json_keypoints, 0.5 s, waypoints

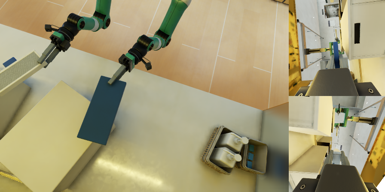R 575 -271 293, 99 -13 1, 0 0 100, 24. L 562 27 290, 96 -29 0, 0 1 -100, 14. Base. Camera 797 203 942, -33 -4 -94, -31 95 6
{"right": {"points": [455.7, -254.9, 292.8, 574.8, -270.6, 271.6, 574.6, -270.4, 315.3]}, "left": {"points": [447.2, 61.5, 290.4, 562.1, 27.0, 273.2, 562.1, 26.8, 307.5]}, "base": [0.0, 0.0, 0.000]}

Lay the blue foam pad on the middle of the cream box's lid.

{"right": {"points": [455.9, -255.4, 292.9, 575.1, -271.0, 273.7, 574.8, -270.8, 314.1]}, "left": {"points": [471.4, -44.5, 268.2, 584.6, -84.1, 252.8, 584.6, -84.3, 283.5]}}
